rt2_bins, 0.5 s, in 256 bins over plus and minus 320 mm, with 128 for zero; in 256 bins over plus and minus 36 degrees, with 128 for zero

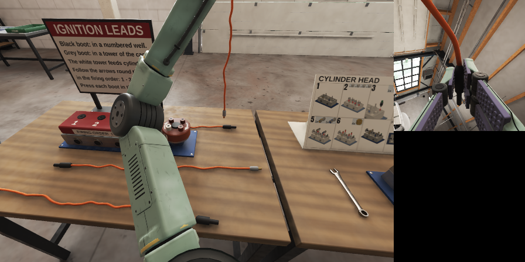R 801 -116 721, 67 -44 60, -50 34 80, 11. Base. Camera 240 9 502, 76 8 -65, 11 -99 0

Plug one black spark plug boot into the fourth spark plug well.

0 128 128 128 128 128 128 254 128 128 128
